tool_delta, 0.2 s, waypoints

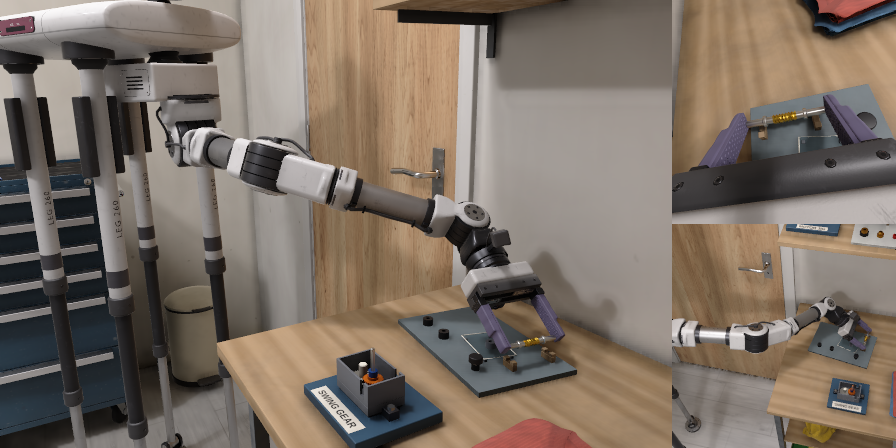R 283 377 740, 27 60 -76, -94 0 -33, 87. Base. Camera 428, -1 25 97, 100 3 0

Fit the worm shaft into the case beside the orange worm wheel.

R504500496500500500492 B500500500
